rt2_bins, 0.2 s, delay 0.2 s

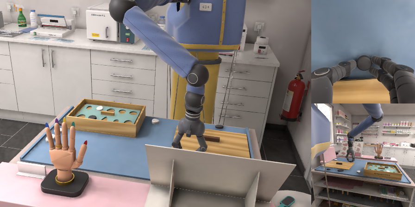R 817 -227 873, 0 -1 -100, -39 -92 0, 34, tips 0 -28 176, 15 29 179, -15 26 178. Base. Camera 1942 -504 1629, -90 10 -42, 9 99 5

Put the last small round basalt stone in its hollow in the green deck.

0 129 128 133 128 128 128 232 128 134 126 128 123 126 128 124 126 128 128 128
